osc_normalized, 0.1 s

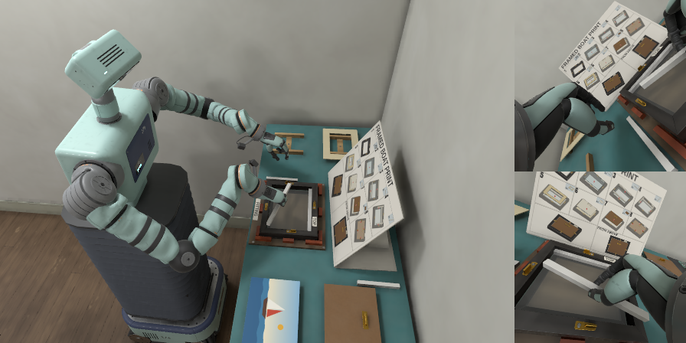R 517 19 64, 13 36 -92, 94 -34 1, 1, tips 13 28 104, 14 48 105, 5 37 53. L 510 205 102, 33 -5 -94, -93 13 -34, 12, tips 12 -22 105, 13 -57 105, 6 -36 62. Base. Camera 583 -790 1017, -12 70 -70, 99 12 -4

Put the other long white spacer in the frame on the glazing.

[-0.003, 0.016, 0.001, 0.000, -0.013, 0.014, 1.00, 0.000, 0.000, 0.000, 0.000, 0.000, 0.000, 0.000, 0.000, 0.000, 0.000, 0.000, 0.000, 0.000, 0.000, 0.000, 0.71, 0.000, 0.000, 0.000, 0.000, 0.000, 0.000, 0.000, 0.000, 0.000, 0.000, 0.000, 0.000]
